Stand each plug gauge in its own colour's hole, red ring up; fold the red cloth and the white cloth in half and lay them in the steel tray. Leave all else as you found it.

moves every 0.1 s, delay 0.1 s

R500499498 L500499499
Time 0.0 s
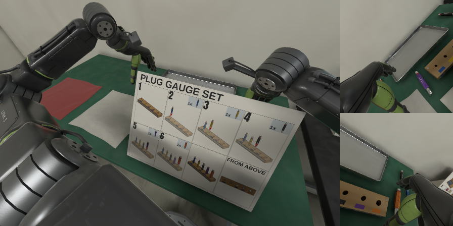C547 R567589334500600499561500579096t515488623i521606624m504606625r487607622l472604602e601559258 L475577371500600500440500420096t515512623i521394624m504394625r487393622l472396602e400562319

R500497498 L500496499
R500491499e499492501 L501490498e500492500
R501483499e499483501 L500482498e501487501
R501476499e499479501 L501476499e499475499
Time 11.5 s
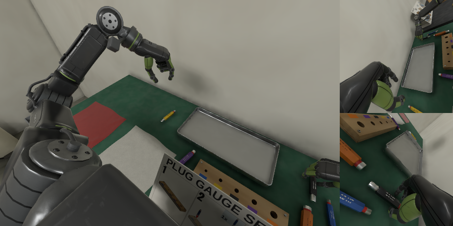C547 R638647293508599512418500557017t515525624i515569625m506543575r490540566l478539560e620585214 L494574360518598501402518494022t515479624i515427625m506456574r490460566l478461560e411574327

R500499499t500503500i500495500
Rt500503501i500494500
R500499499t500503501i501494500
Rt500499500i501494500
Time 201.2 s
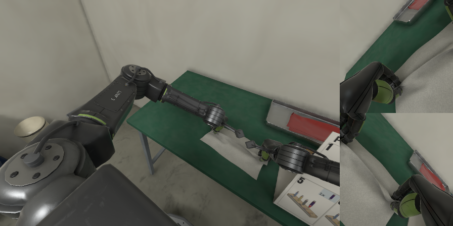C547 R598645317507600499548498588000t514537624i521551626m504553625r487547622l472549610e616557238 L557644352496600506433502426000t516460623i520444625m504450626r488453622l472451609e471568343

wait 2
Rt501505499i500498499m501500500r500503500l499503500 Lt499497499i500502499m500501498r499497500l499497500
Rt501497500i500508501m500508501r500511501l498514501 Lt499506500i501495500m500492499r499489501l498489501
Rt501489500i500515500m500514500r500522502l499519500 L499498499t499514501i501488500m500485500r499477502l499482501
Rt500487500i500517500m500514500r500515500l501520500 Lt499515501i500488500m501487499r500484500l501482500
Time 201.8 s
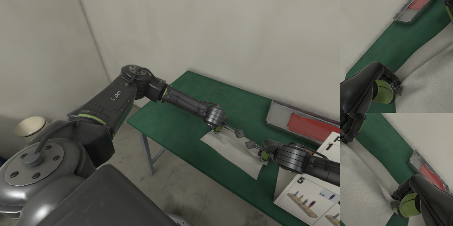C547 R598645317507600499548498588001t515537624i521553626m504555625r487551622l471553610e616558238 L557644352496600506433502426001t516461623i521443625m504448626r487449622l471447610e471568343

Ri500512499m500509500r501508499l502511499 Lm500488500r501492499
Rr500505498 Lr501496498l501494499
Rm500502500 Lm500496500
Rm500501500 Lr500497500
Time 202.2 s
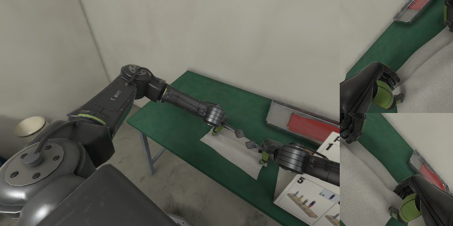C547 R598645317507600499548498588029t515525624i521569625m504569625r488566622l472571609e616558238 L557643352496600506433502426029t515475624i521431625m504432625r487433622l472429610e471568343

hold
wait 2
R499498500
hold
L500498499
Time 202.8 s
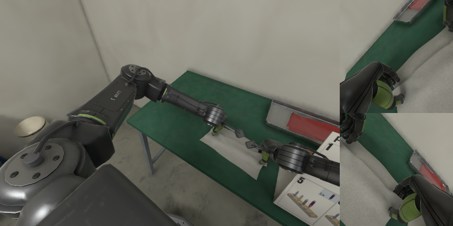C547 R598645317507600499548498588030t515524624i521570625m504569625r487570621l473572609e616558238 L557643352496600506433502426030t515476624i521431625m504431625r487430622l472428609e471568343

R500497499 L500496499
R500495499 L499494499
R499491499 L499492499
R499487498 L499488499
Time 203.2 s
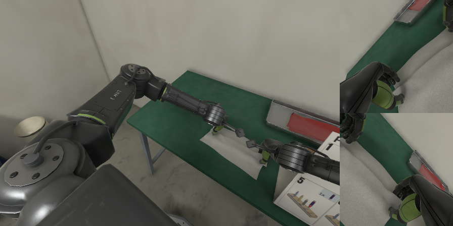C547 R598644317507600499548498588030t515524624i521570625m504569625r487570621l473572609e616557237 L557642352496600506433502426030t515476624i521431625m504431625r487430622l472428609e471567344

R497487496502500499500 L497488497502500499500
R493489493504500498500 L494489495504500497500
R486495487506499496500 L491494490506501495500
R481500482509499495500 L487499486508501493500
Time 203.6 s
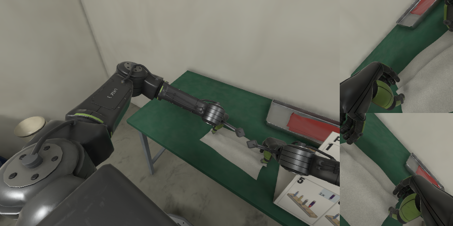C547 R597639315509600502548494588030t515524624i521570625m504569625r487570621l473572609e617555235 L556638351498600509433505426030t515476624i521431625m504430625r487430622l472428609e469566344

R478503479511499494500 L484503483509501491500
R477503479512499493500e501519497 L484504482510501490500e485515498
R483503485509500495500e499514500 L488503487507500493500e491509499
R492501494504500499500e499507501 L495500495503500497500e497504499
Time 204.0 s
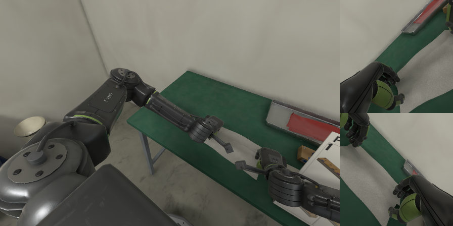C547 R587640307519596519544474586030t515524624i521570625m504569625r487570621l473572609e619562232 L550639345513596524434526430030t515476624i521431625m504430625r487430622l472428609e462571344

R499501498501500500500
hold
hold
hold
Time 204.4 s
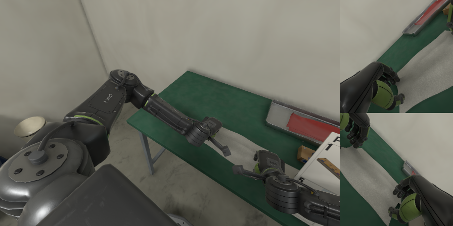C547 R587641307519596521545472585030t515524624i521570625m504570625r487570621l473572609e618564232 L550639345514596525434528430030t515476624i521431625m504430625r487430622l472428609e460572344

hold
hold
R499498499
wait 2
R500506499 L500506499
